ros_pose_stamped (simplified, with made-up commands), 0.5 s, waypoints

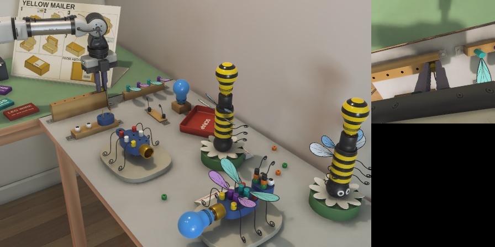R 717 273 835, 0 4 -100, 100 -3 0, 11. Base. Camera 134 -984 1493, 52 69 -51, 80 -60 0
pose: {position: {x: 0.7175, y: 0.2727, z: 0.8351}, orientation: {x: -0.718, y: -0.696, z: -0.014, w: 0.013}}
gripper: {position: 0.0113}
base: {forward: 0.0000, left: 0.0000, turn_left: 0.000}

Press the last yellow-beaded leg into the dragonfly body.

pose: {position: {x: 0.7163, y: 0.2640, z: 0.8644}, orientation: {x: -0.709, y: -0.705, z: -0.013, w: 0.013}}
gripper: {position: 0.0001}
base: {forward: -0.0002, left: -0.0001, turn_left: 0.000}
